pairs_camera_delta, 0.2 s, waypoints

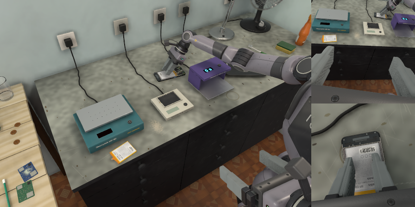R 58 -176 1208, -51 72 46, -37 -67 64, 30. L 192 133 484, -35 -28 90, 93 -25 28, 94. Camera 777, 0 -70 -72

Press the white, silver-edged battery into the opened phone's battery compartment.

R: position x=+0 y=+8 z=+8 rotation rx=+0.2 ry=-0.1 rz=+0.0 grip=+1 | L: position x=+0 y=+0 z=+0
